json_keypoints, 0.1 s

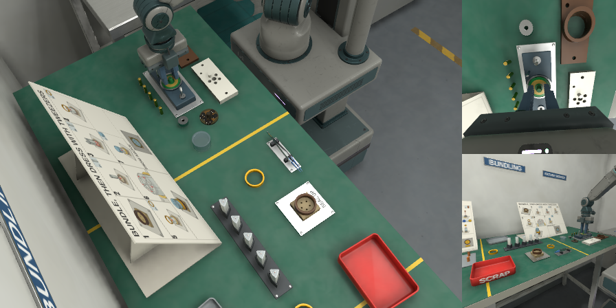R 433 1 47, 0 -1 -100, -100 -1 0, 21. Camera 697 757 980, -25 -44 -86, -83 56 -5
{"arm": {"points": [432.8, 2.0, 167.4, 453.1, 1.2, 47.5, 412.5, 1.0, 47.4]}}

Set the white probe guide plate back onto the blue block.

{"arm": {"points": [416.7, 9.3, 180.8, 437.2, 8.6, 60.9, 396.6, 8.3, 60.8]}}
